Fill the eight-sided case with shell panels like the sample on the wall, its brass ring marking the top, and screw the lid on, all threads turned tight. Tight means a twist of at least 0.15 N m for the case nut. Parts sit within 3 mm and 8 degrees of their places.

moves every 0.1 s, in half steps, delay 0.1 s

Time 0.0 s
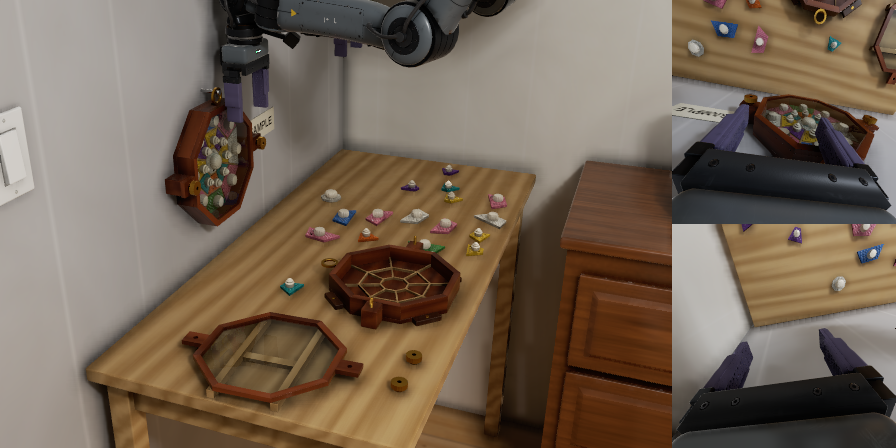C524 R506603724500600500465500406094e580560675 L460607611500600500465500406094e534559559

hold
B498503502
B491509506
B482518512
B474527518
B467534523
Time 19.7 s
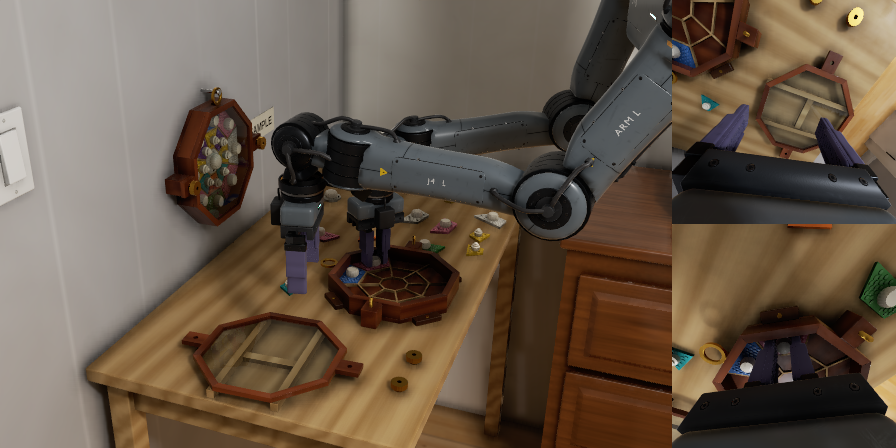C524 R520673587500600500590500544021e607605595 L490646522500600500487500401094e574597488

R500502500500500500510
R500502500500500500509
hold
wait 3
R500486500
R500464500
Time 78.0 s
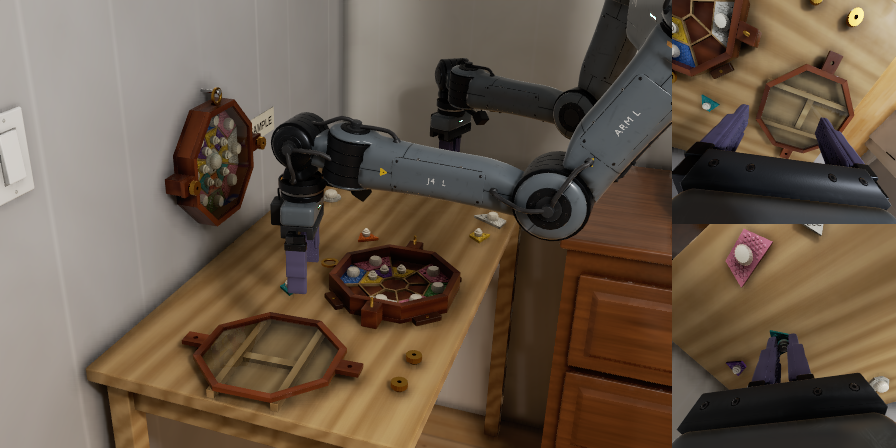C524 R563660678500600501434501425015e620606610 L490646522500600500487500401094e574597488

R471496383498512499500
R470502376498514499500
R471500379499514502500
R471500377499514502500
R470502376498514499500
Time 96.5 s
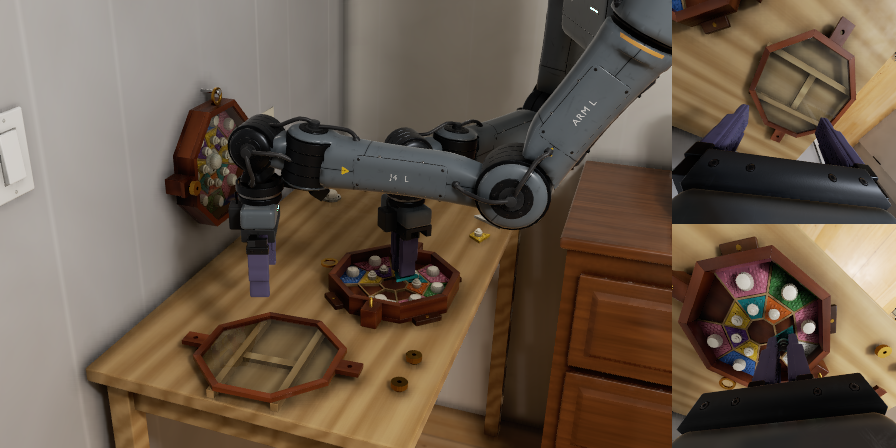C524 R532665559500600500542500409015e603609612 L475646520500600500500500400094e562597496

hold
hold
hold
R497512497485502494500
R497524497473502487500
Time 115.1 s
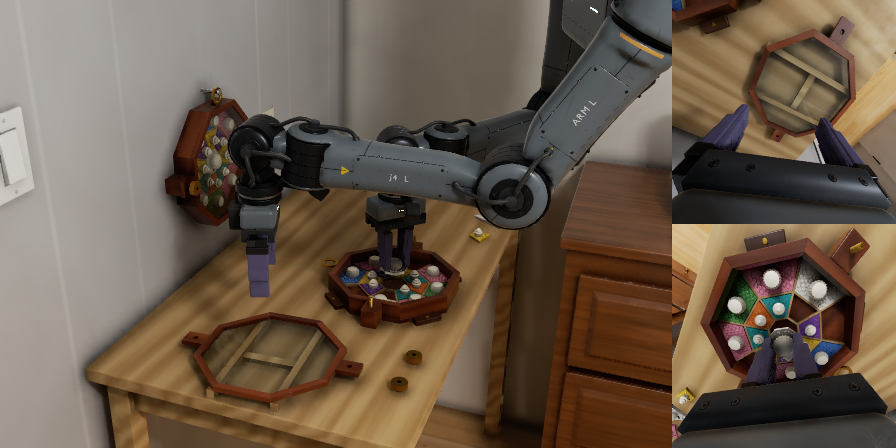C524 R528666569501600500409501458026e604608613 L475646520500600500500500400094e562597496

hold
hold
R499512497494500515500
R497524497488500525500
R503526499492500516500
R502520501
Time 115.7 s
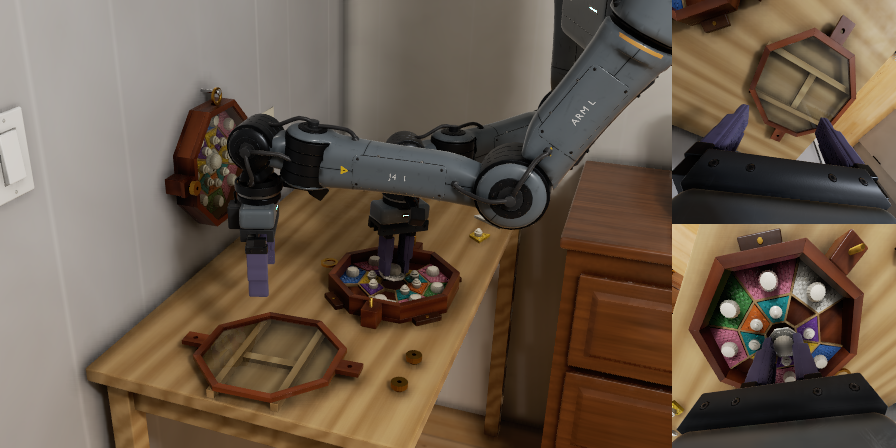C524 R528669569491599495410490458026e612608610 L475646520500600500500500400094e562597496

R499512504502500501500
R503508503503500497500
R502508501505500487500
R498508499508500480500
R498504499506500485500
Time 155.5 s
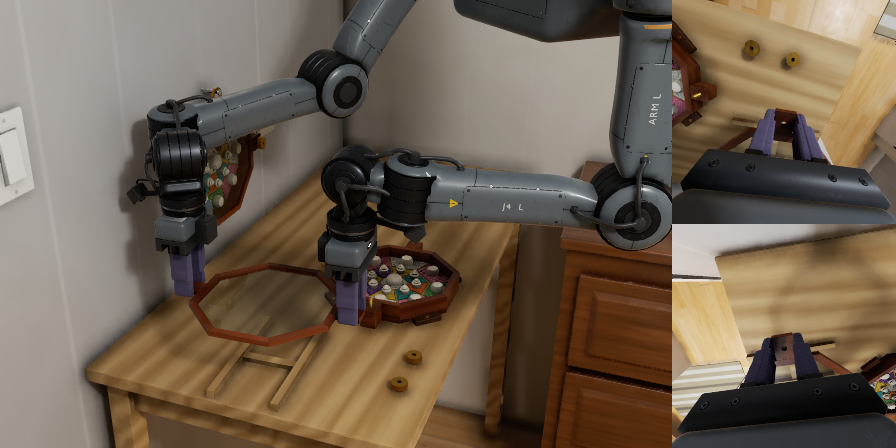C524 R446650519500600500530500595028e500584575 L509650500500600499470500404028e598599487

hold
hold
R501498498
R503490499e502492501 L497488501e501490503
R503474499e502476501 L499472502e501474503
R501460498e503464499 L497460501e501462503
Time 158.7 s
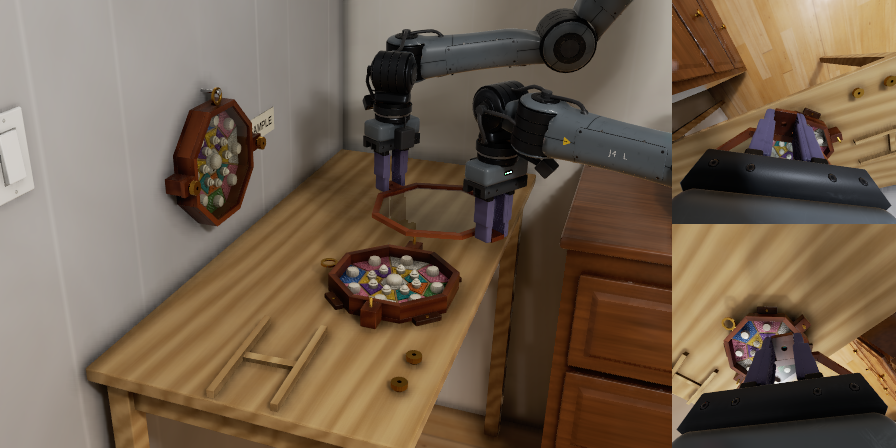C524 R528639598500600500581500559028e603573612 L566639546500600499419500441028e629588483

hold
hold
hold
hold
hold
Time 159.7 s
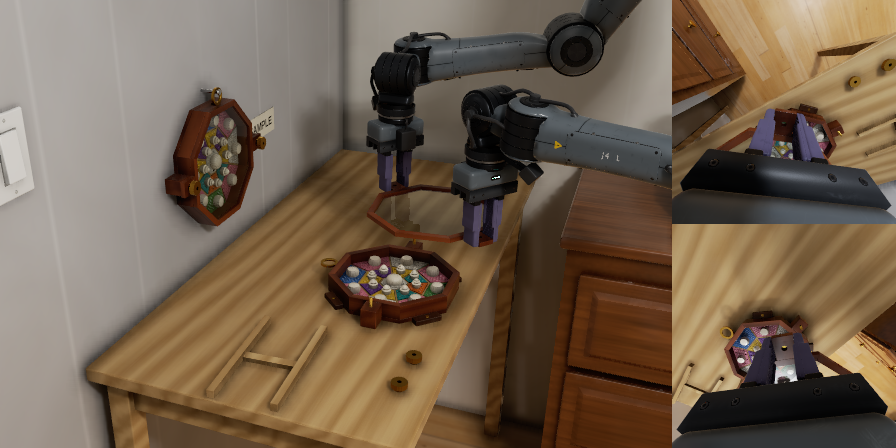C524 R529640600500600501589500547028e607574611 L559641542501600499411500454028e628588484

R521520513497552501500 L407518478502552501500
R524522505497556501500 L399520484501554503500
R526522500499556502500 L399522488502554501500
R525520491500554500500 L403520496500552500500
R522518487500548500500 L411516501499548502500
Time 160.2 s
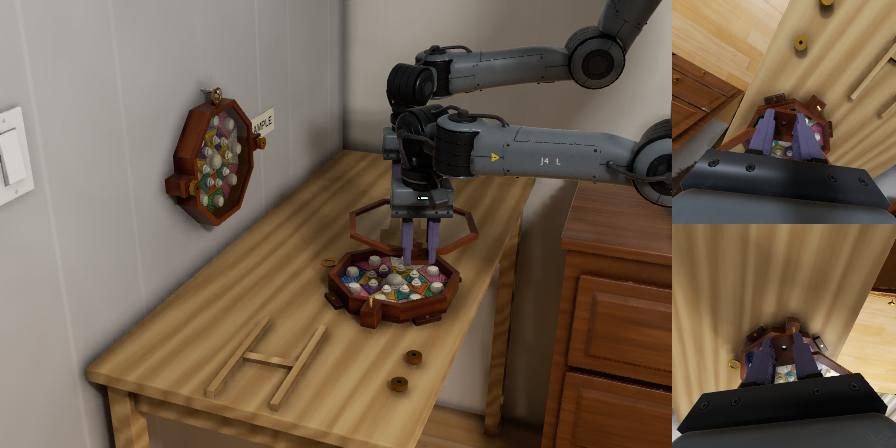C524 R535647603500600500600500496028e617580610 L533647537501600500400501504028e611587492

R517514485499540502500 L428514504501540503500
R514512486500530500500 L446512506502530501500
R508508490500518500500 L465508506500518500500
R503504493500510500500 L480502503500510500500
R501500496500504500500 L493500502
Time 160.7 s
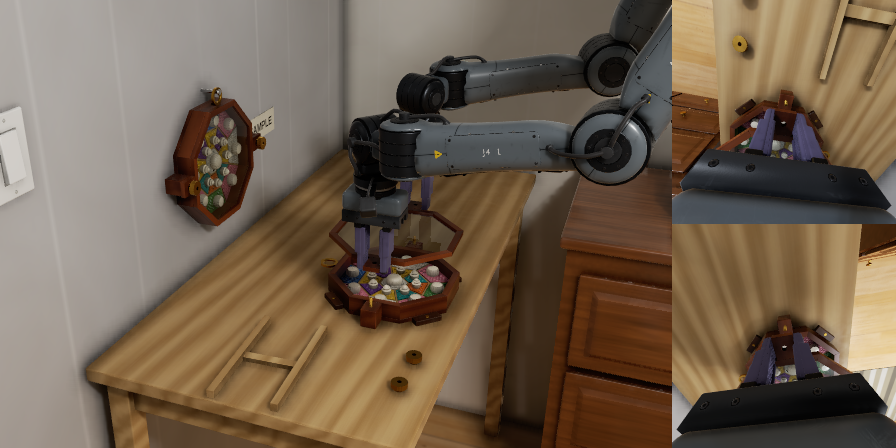C524 R539650600500600500594500466028e623583608 L517650538500600500406500534028e591580494

R501500498
hold
hold
R501516498 L500516500
R500534500 L500534500
R498544499 L500544500
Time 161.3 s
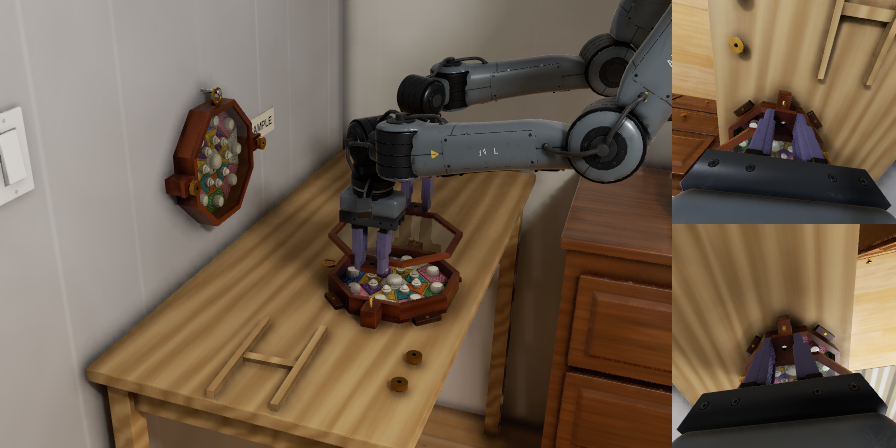C524 R539653599500600500594500465028e623583610 L517653538500600500406500535028e589579493

R498546499 L499544502
R501538498 L499536502
R500526500 L499526502
R498518499 L500518500
R500512500 L500512500
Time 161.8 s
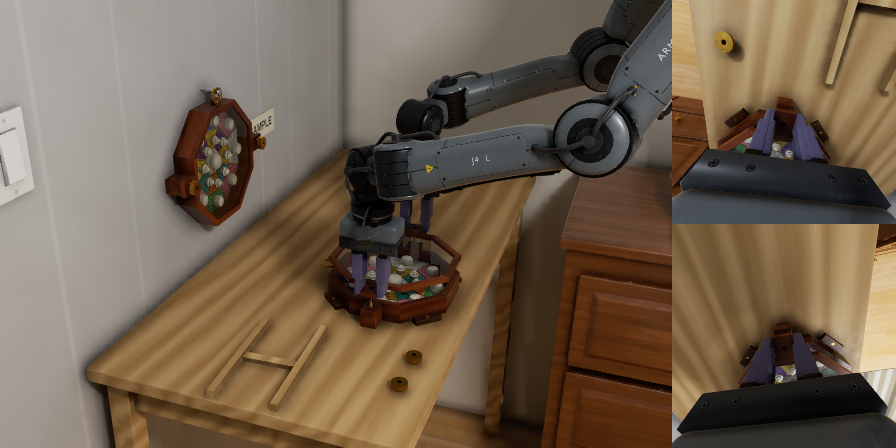C524 R539662600500600500594500465028e621581613 L517662538500600500406500535028e586578493

R503510499 L500510500
R500510500 L500510500
hold
hold
R500500500
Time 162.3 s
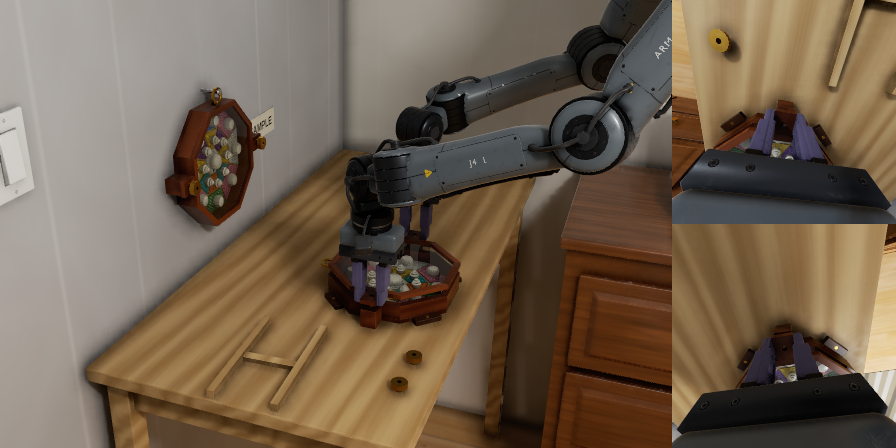C524 R539665599500600500594500465028e620581614 L517665538500600500406500535028e585577493

hold
L499502502
R500508500 L499508502
R500514500 L500512500
R500514500 L500514500
R500512500 L500512500
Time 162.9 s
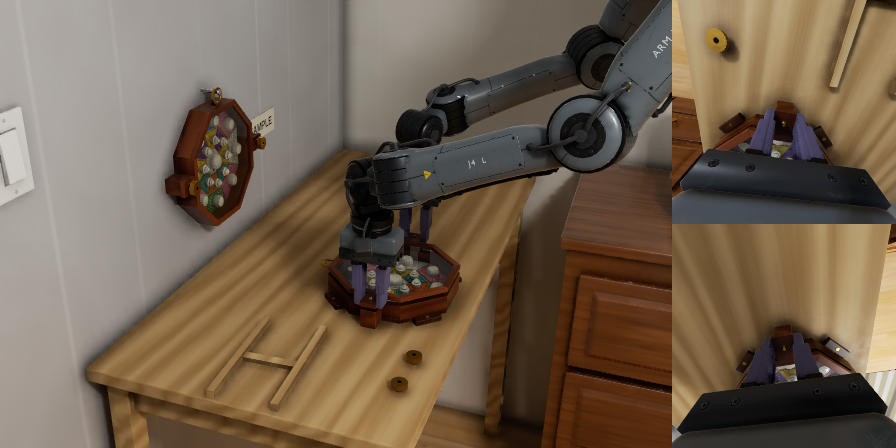C524 R539667599500600500594500465028e620581614 L517667538500600500406500535028e584577493

L500506500
R500502500 L500502500
hold
hold
R500502500500500500514 L500500500502500501514
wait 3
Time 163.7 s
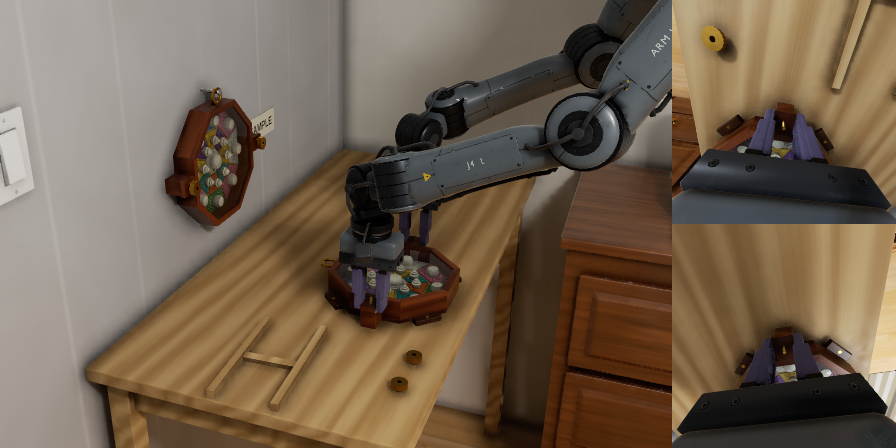C524 R539668599500600500594500465028e619580614 L517668538500600500406500535032e584577493

R500500500
hold
R500494500 L500496500
R501484498 L500486500
R501472498 L500472500
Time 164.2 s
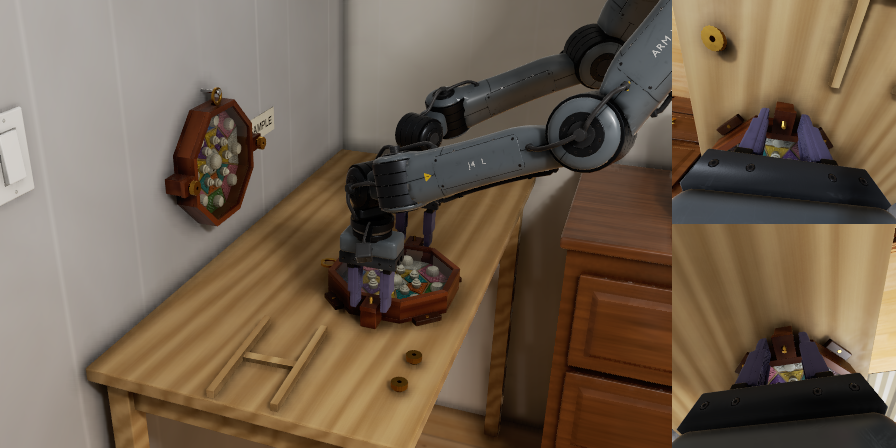C524 R539668599500600500594500465042e619580614 L517668538500600501406500535042e584577493

R500462500 L500462500
R499464502 L500464500
R500478500 L500478500
R500490500 L500490500
hold
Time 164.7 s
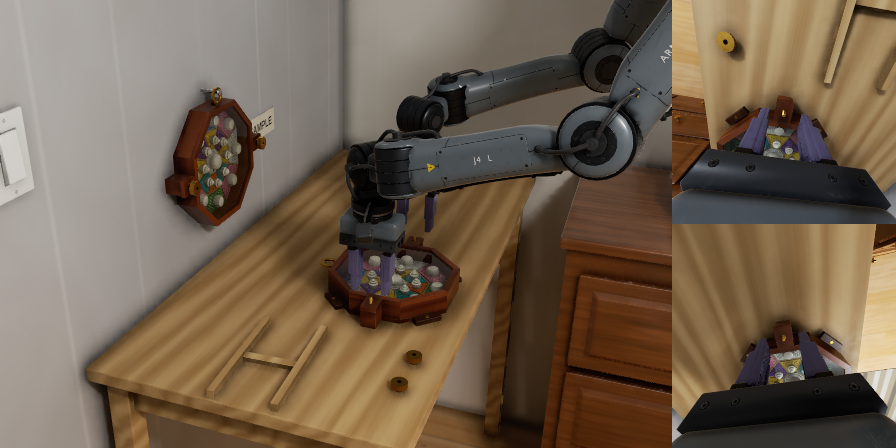C524 R539660599500600500594500465042e622582613 L517660538500600501406500535042e587579492

hold
hold
B501501501
B508505506
B520513516
B531522527
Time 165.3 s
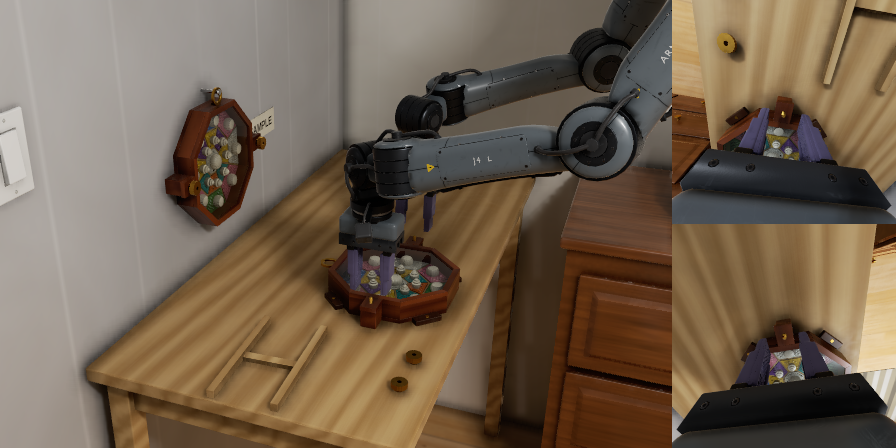C524 R538660598500600500594500466042e620582612 L516660537500600501406500534042e586579491

B539528534
B543530536
B541528534
R502500501 B534524529
R506502502498500499500 B523516520
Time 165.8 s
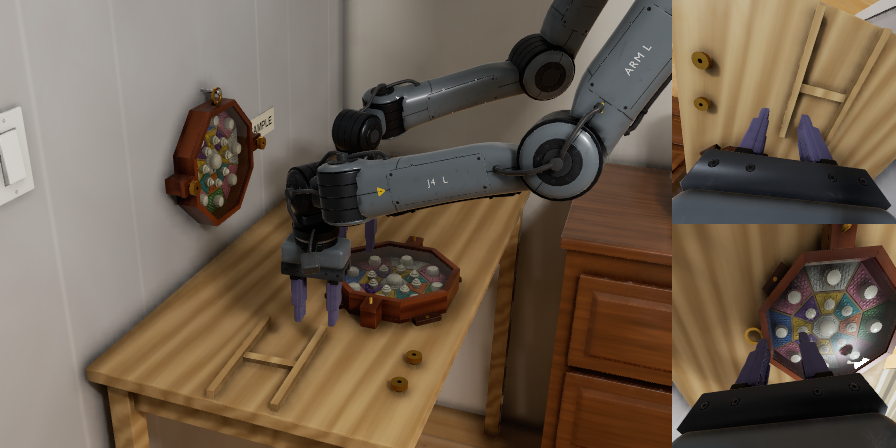C524 R505659571500600500598500479042e583582594 L491659507500600501402499521042e567579470

R506502502 B510506508
hold
hold
hold
hold
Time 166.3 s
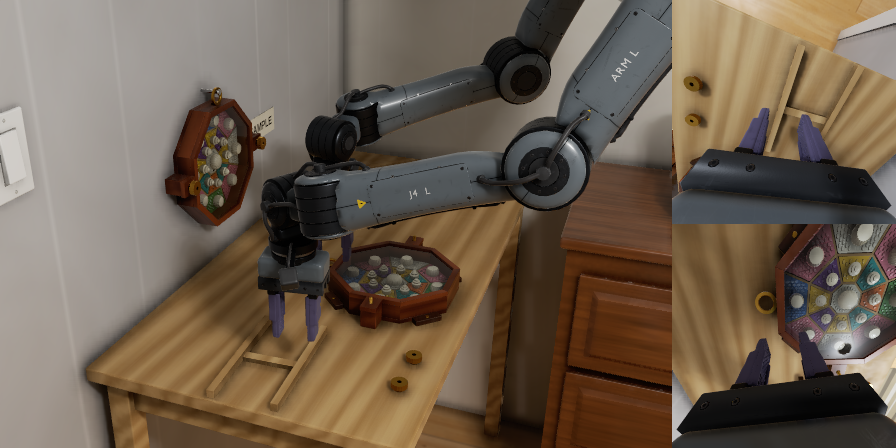C524 R500660567500600500598500481042e579582593 L488660503500600501402500519042e565579468

hold
hold
L512500496500502500503
L526500493498504499500
L548502487498506499500
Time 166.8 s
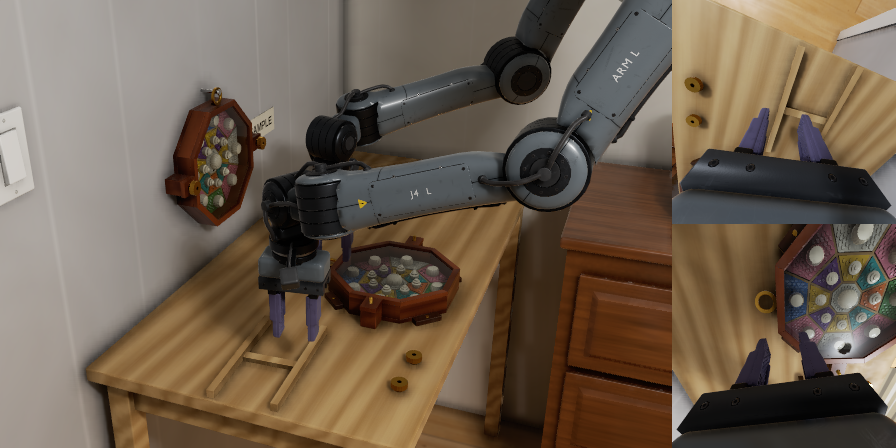C524 R500659566500600500598500481042e579582593 L489659502500600501402500520042e566579468

L564500485500508500500
R502500501502500501500 L583502481500510500500
L592504479500512500500
L593514477501512498500
L584524479501512498500
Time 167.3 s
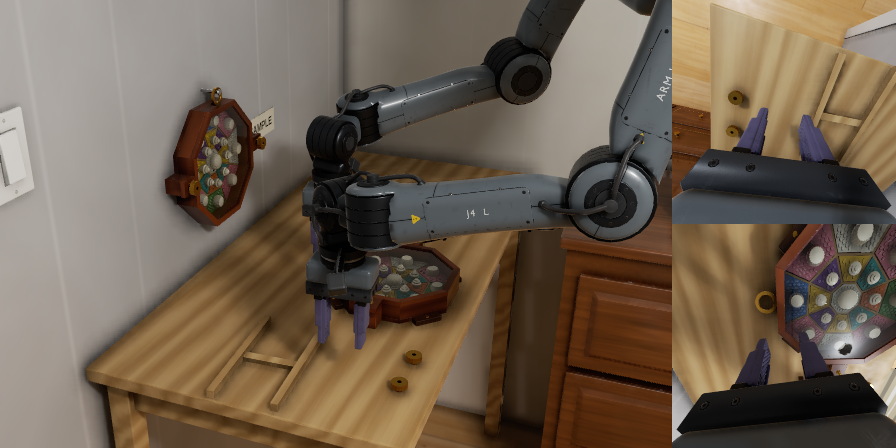C524 R500659566500600500598500481042e579582593 L511660497500600500404500529045e590587460

R498500499 L567524483500510500500
L552518488500508500500
L533516492
L517518494
L507510498
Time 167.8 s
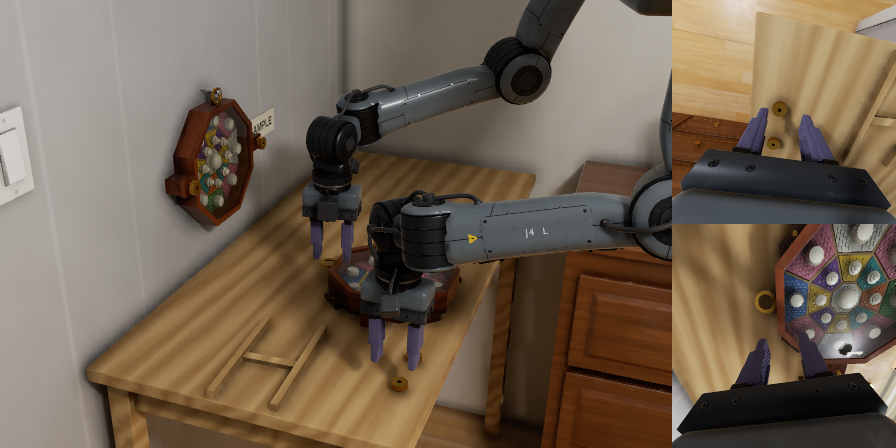C524 R500660566500600500598500481042e579582593 L525665493500600500407500536045e599587454

hold
hold
hold
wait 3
R501500503
hold
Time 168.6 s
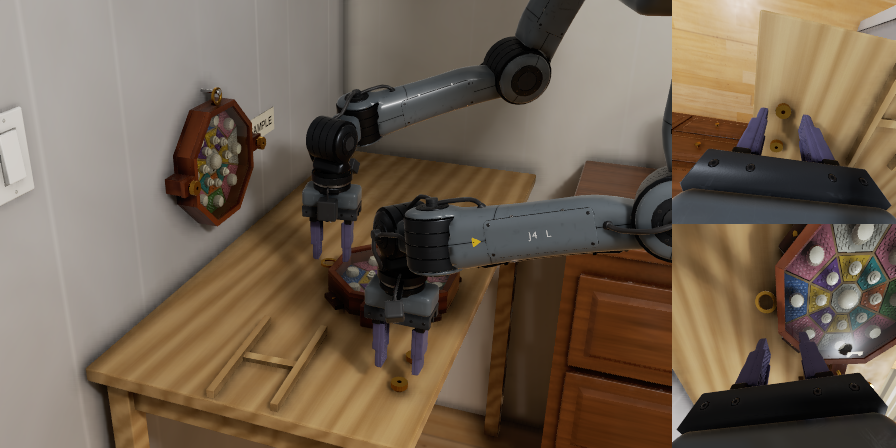C524 R500660566500600500598500481042e579582593 L526667493500600500406500535045e599587453

hold
hold
L501522503500502500500
L503544503
L502544501
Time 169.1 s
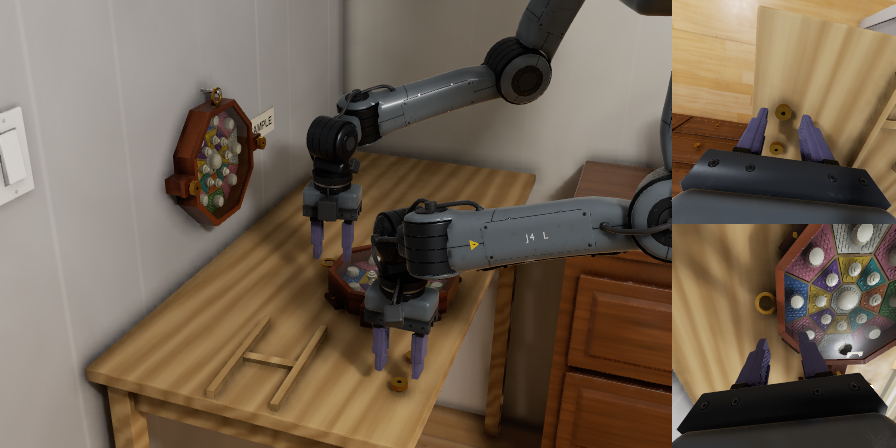C524 R500660566500600500598500481042e579582593 L526672493500600500407500536045e596587451

L500534500500500500460
L500520500500500500460
L498506499500500500460
L500500500
L500498500500500500465
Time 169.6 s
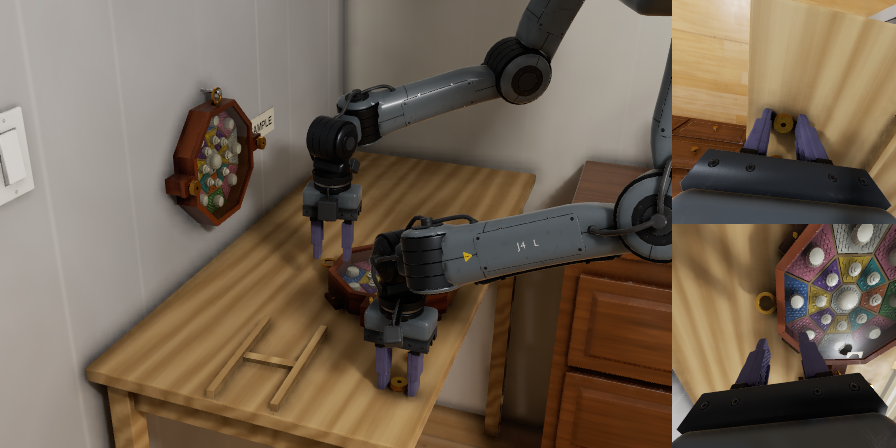C524 R500660566500600500598500481042e579582593 L526676493500600500407500536028e594586450

hold
L500496500
L501478503
R501500496498498499503 L499456502500498500500
R508500486498492499500 L492442499500486500500
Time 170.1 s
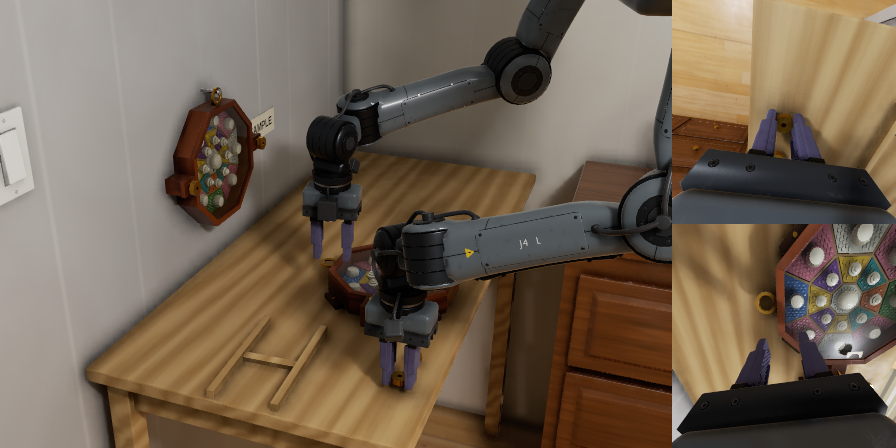C524 R500660566500600500598500481042e579582593 L526673493500600500407500536023e595587451

R516500472500484500500 L484440498500472500500
R530500447502472501500 L473444498500452500500
R542500426500460500500 L461452495500432500500
R554500407500448500500 L450462495498412499500
R560500397500440500500 L442470494498400499500
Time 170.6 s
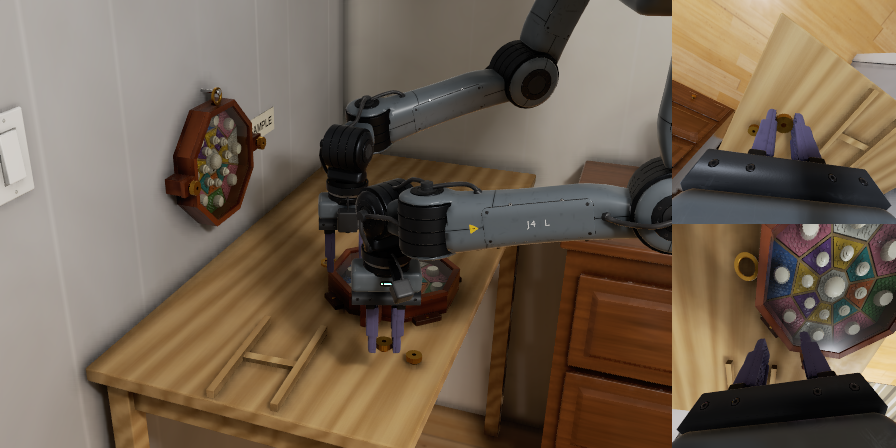C524 R508659552500600500600500508045e582583591 L519658492500600501400500491023e600588461

R562500391500438500500 L439480495500398500500
R563502390500438500500 L439488495499396502500
R559512394498442499500 L440494493497396501500
R553524405499446497500 L440496493500396500500
R544524423501456498500 L441498496500396500500
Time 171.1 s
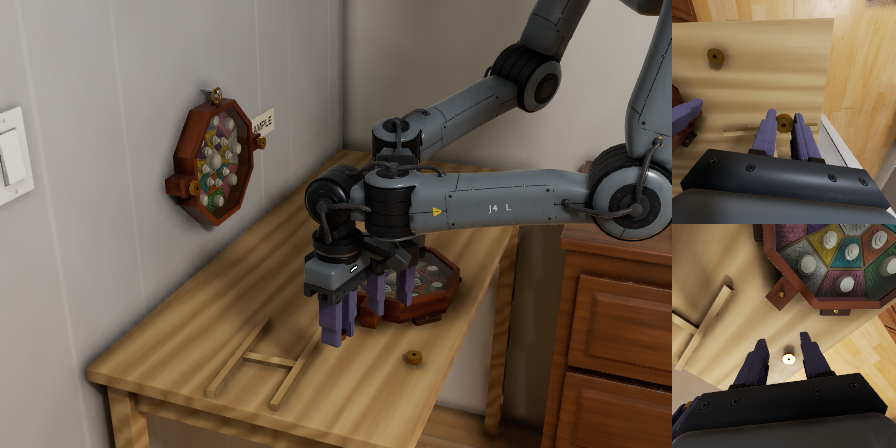C524 R527662520500600500575500566045e580582582 L500654491501600501464501407023e587586469

R534518440500468500500 L441500496497396501500
R523516464498480499500 L441500496499398502500
R512514481498488499500 L439498495499398502500
R503508493 L439498495500396500500
L439498495500396500500
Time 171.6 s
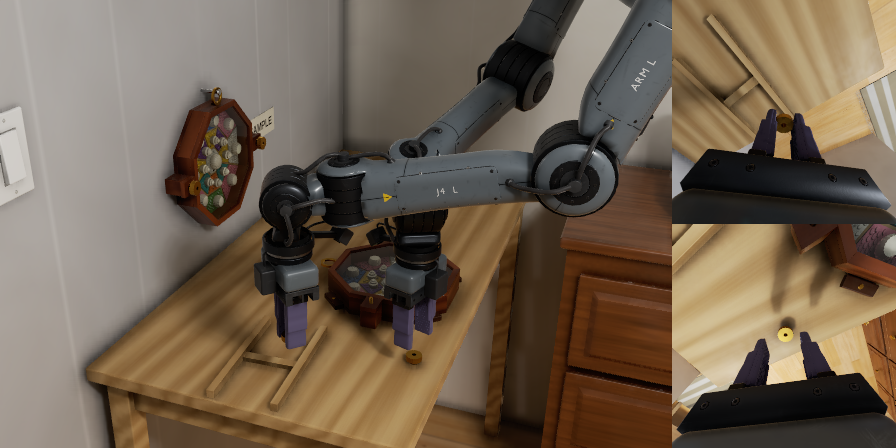C524 R533666510500600500562500579045e577580577 L485654490500600500552500415023e574582474

R500500500 L444500495500402500500
L448500495497410501500
L458498496497426501500
L468498498500444500500
L481500499500464500500
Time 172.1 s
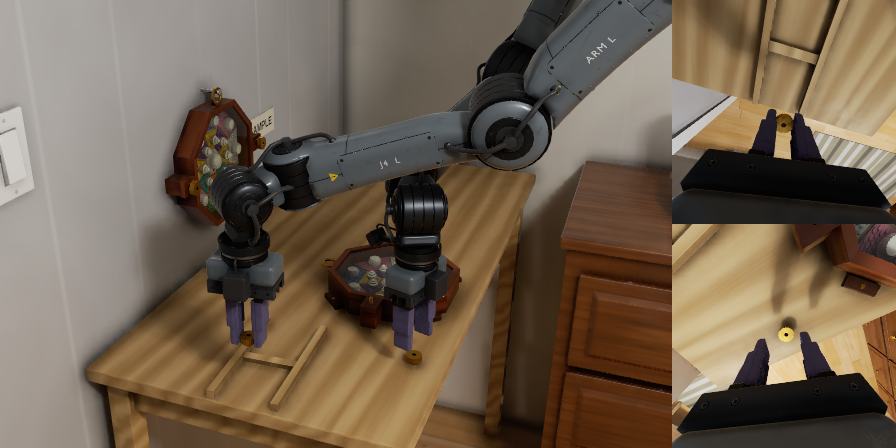C524 R532666510500600500562500578045e577580577 L471654488500600500599500487023e553569483

L489500500500482500500
L496500500500492500500
hold
hold
hold
R503522503
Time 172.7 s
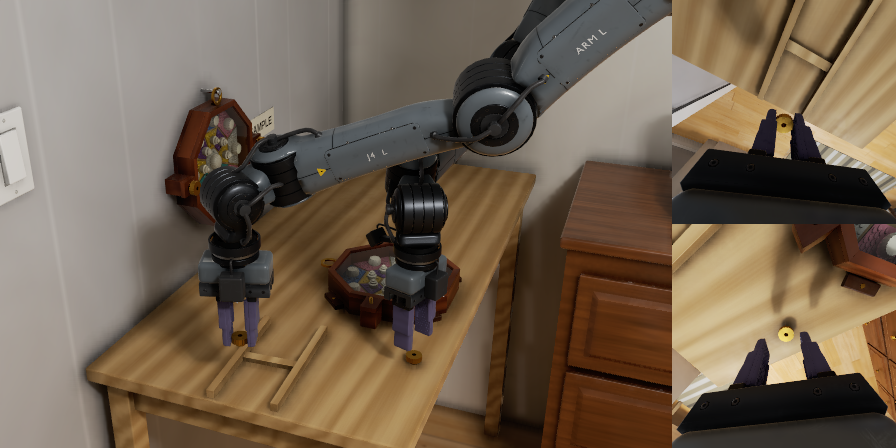C524 R532666510500600500562500578045e577580577 L469654488500600500600500496023e551566484

R504544506 L501500498
R502544505
R500534500500500500460
R500520500499500502460
R500506500499500502460
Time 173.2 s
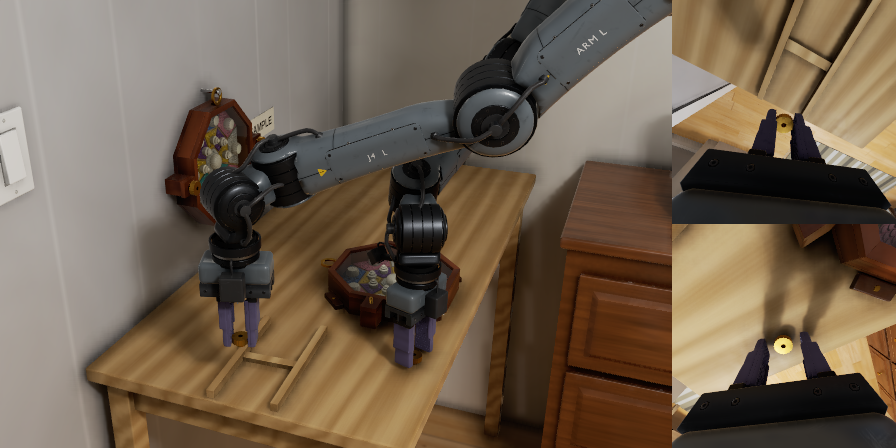C524 R533676511501600500562500578045e575579575 L470654488500600500600500496023e551567484

hold
hold
R500498500500500500471
R500500500
hold
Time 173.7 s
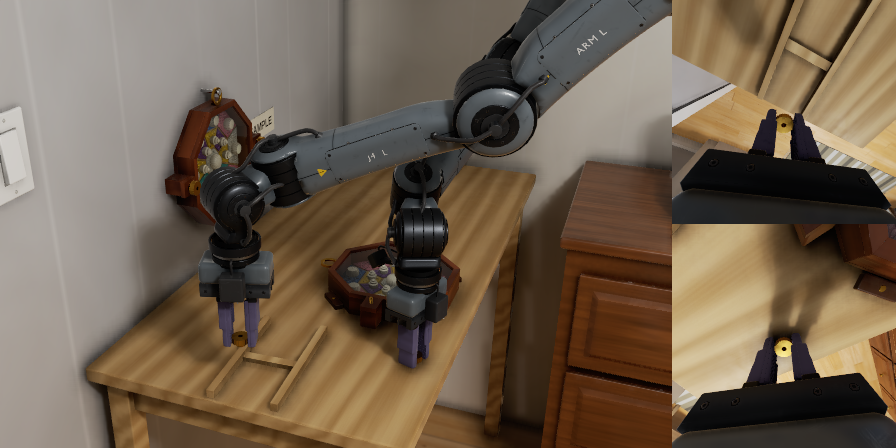C524 R533676511500600500562500578023e575579575 L470654488500600500600500496023e551567484

R499496497
R501476498
R499454502
R490444509501502498500
R478442517501506498500
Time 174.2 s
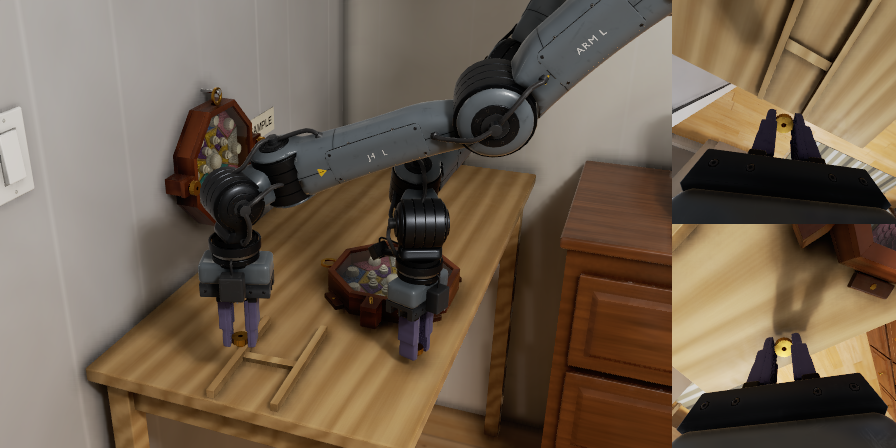C524 R533669512500600500562501578023e576580578 L470654488500600500600500496023e551567484

R458444531500510500500
R439450545500516500500
R424462556503520499500
R415472561503522499500
R412480564500524500500e468484509
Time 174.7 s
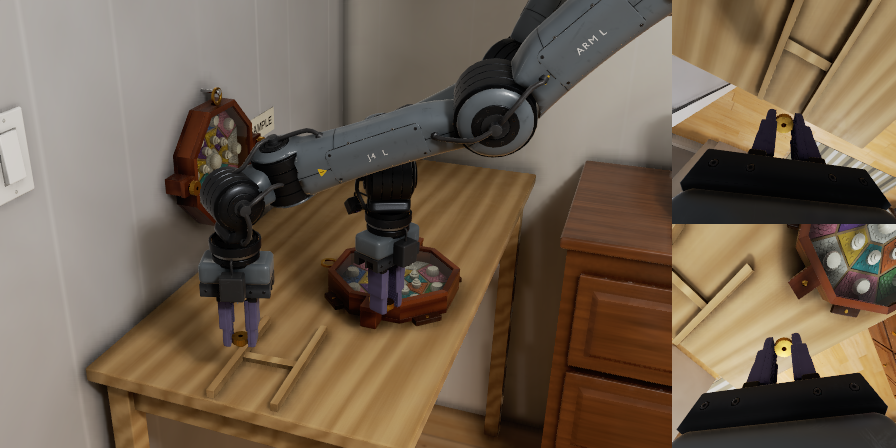C524 R520657521500600500571500570023e575580580 L470654488500600500600500496023e551567484

R411486566500524500500
R414494565500522500500
R412498564501522503500
R417500562501522503500
R423498558499522502500 L500500500
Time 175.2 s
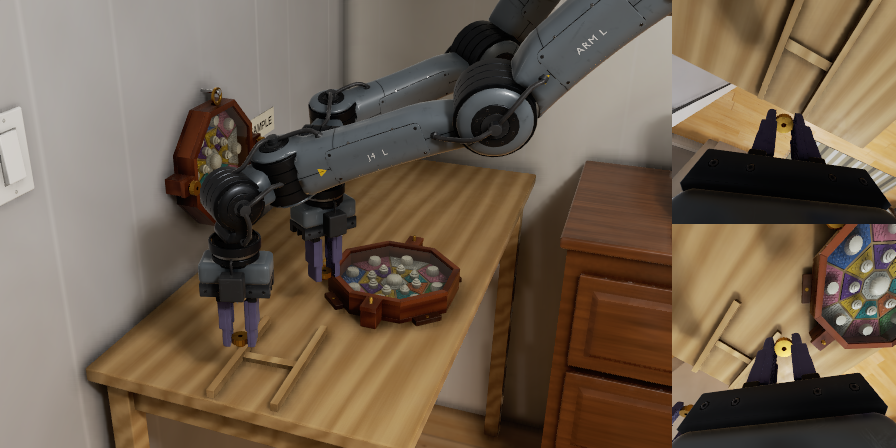C524 R495654539500600500585500553023e562572582 L469654488500600500600500496023e551567484

R436498548500518500500
R451498537502512501500
R470500521501508503500
R485500511
R494500504500502500500
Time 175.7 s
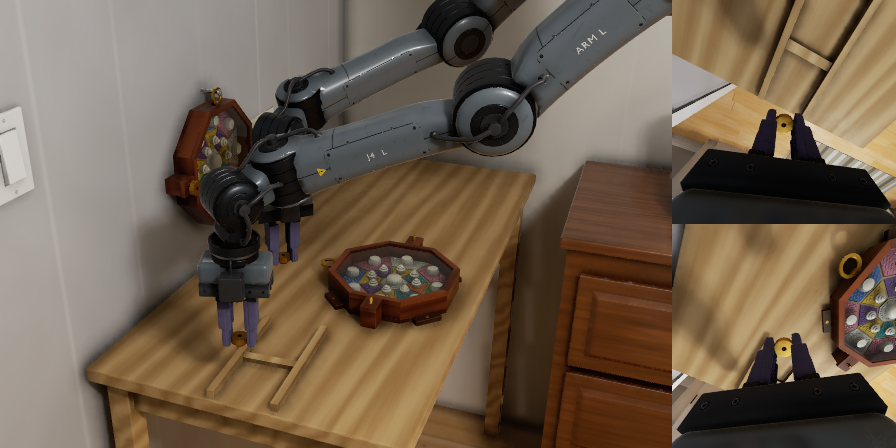C524 R479653551500600500592500539023e551563583 L469654488500600500600500496023e551566484

hold
hold
hold
B499499499
B493496496
B483491489
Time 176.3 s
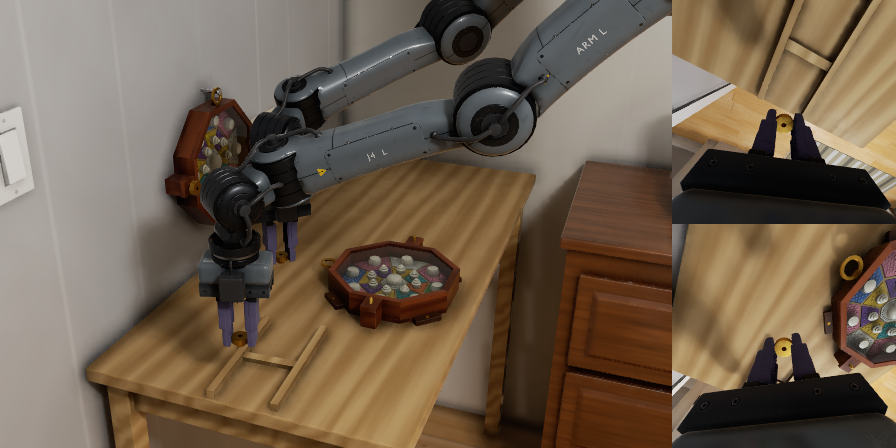C524 R479653552500600500592500538023e551562583 L469654488500600500600500496023e551566484

B471485482
B461479476
B453476471
B448474467
B447473467
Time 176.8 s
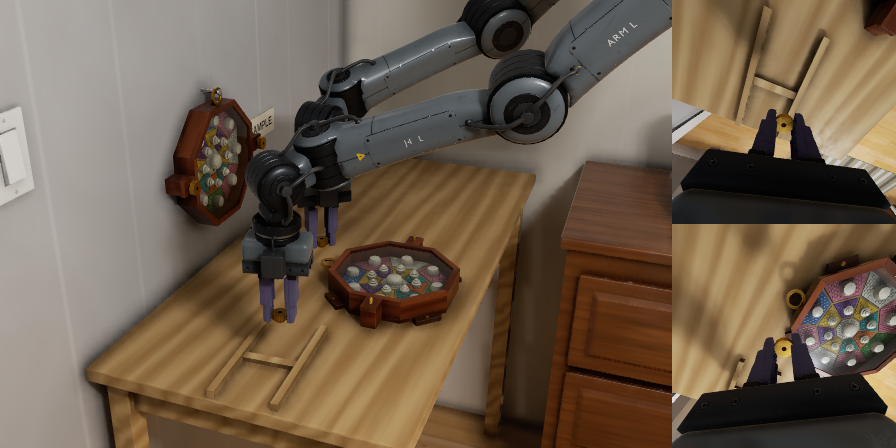C524 R499653570500600500595500531023e573562596 L485654507500600500599500489023e566566497

B449473468
B453476470
B460480475
B470485481
B481490488
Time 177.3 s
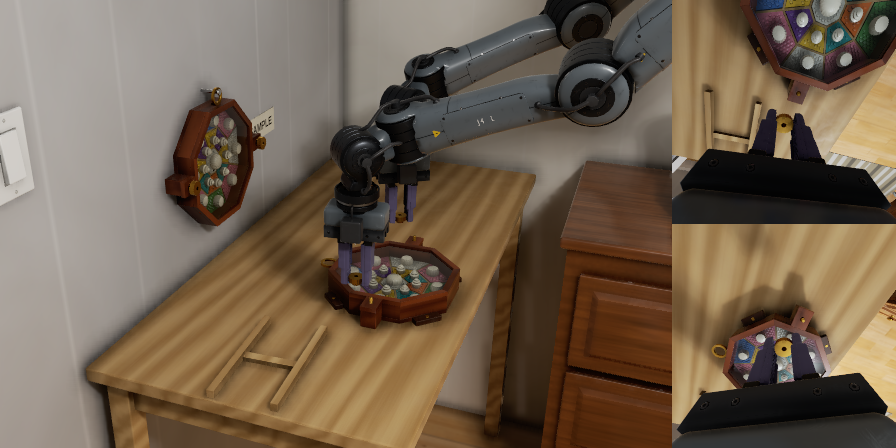C524 R536654597500600500598500519023e614562613 L515654537500600500597500476023e594566517

hold
hold
hold
hold
hold
